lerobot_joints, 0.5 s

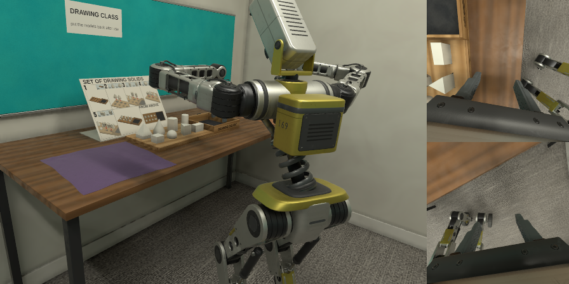R joints 113 59 -99 111 104 -96 34, 402 -258 172, 0 -1 -100, 29 -96 1, 71. L joints 99 32 -91 102 95 -81 -3, 450 65 133, 12 -15 -98, -96 -29 -7, 69. Torso joints 330. Base. Camera -762 602 437, 88 -37 -31, -38 -93 5
{"right_j1.pos": 112.9, "right_j2.pos": 59.2, "right_j3.pos": -99.2, "right_j4.pos": 110.7, "right_j5.pos": 104.3, "right_j6.pos": -95.9, "right_j7.pos": 34.2, "right_grip.pos": 65, "left_j1.pos": 99.4, "left_j2.pos": 31.5, "left_j3.pos": -91.5, "left_j4.pos": 102.2, "left_j5.pos": 95.0, "left_j6.pos": -81.4, "left_j7.pos": -2.7, "left_grip.pos": 62, "t1.pos": 330.0, "forward.pos": 0.0, "left.pos": 0.0, "turn_left.pos": 0.0}

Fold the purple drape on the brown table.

{"right_j1.pos": 112.9, "right_j2.pos": 59.1, "right_j3.pos": -99.2, "right_j4.pos": 110.4, "right_j5.pos": 104.2, "right_j6.pos": -95.9, "right_j7.pos": 34.0, "right_grip.pos": 65, "left_j1.pos": 99.4, "left_j2.pos": 31.5, "left_j3.pos": -91.5, "left_j4.pos": 102.1, "left_j5.pos": 95.0, "left_j6.pos": -81.4, "left_j7.pos": -2.7, "left_grip.pos": 62, "t1.pos": 330.0, "forward.pos": -134.2, "left.pos": -13.8, "turn_left.pos": 12.2}
